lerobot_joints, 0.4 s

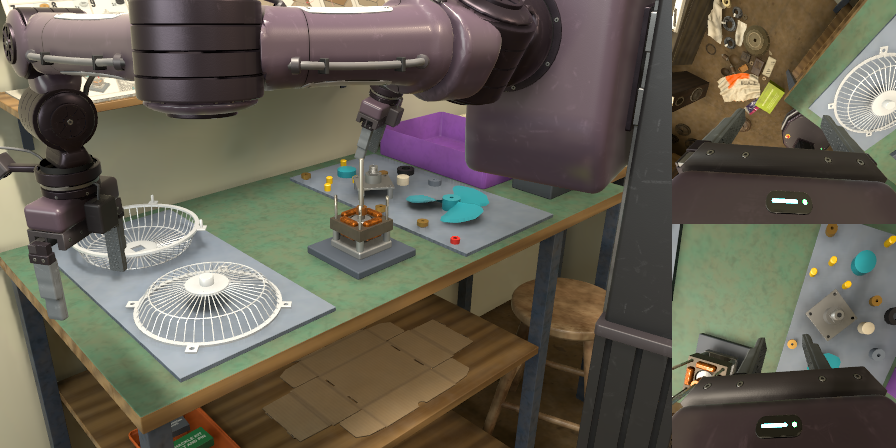R joints 101 60 -114 105 -60 -9 -54, 528 -281 151, 30 4 -95, 13 -99 0, 52. L joints 114 76 -118 93 -84 5 125, 443 461 196, 0 0 -100, 33 -95 0, 110. Torso joints 778. Base. Camera -218 866 589, 54 -74 -41, -81 -58 -1
{"right_j1.pos": 100.6, "right_j2.pos": 60.0, "right_j3.pos": -114.2, "right_j4.pos": 104.9, "right_j5.pos": -59.8, "right_j6.pos": -9.2, "right_j7.pos": -54.4, "right_grip.pos": 47, "left_j1.pos": 113.8, "left_j2.pos": 75.8, "left_j3.pos": -118.3, "left_j4.pos": 93.0, "left_j5.pos": -84.2, "left_j6.pos": 5.4, "left_j7.pos": 125.1, "left_grip.pos": 100, "t1.pos": 778.2, "forward.pos": 0.0, "left.pos": 0.0, "turn_left.pos": 0.0}

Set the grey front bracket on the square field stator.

{"right_j1.pos": 99.6, "right_j2.pos": 61.3, "right_j3.pos": -116.8, "right_j4.pos": 92.4, "right_j5.pos": -58.1, "right_j6.pos": -5.1, "right_j7.pos": -56.0, "right_grip.pos": 47, "left_j1.pos": 113.7, "left_j2.pos": 75.7, "left_j3.pos": -118.3, "left_j4.pos": 92.9, "left_j5.pos": -84.2, "left_j6.pos": 5.4, "left_j7.pos": 125.2, "left_grip.pos": 100, "t1.pos": 778.1, "forward.pos": 0.0, "left.pos": 0.0, "turn_left.pos": 0.0}
